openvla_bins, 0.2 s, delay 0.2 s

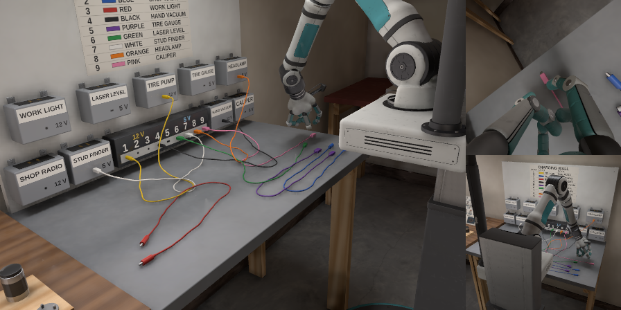R 300 -131 1558, 39 61 69, -51 77 -39, 39, tips 0 28 99, 21 -7 146, 16 22 109, -16 22 108, -21 -7 147. Base. Camera 526, -5 -93 -36

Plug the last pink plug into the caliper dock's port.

129 131 129 128 128 128 63 128 128 128 128 128 128 128 128 128 128 128 128 128 128 128 128 128 128
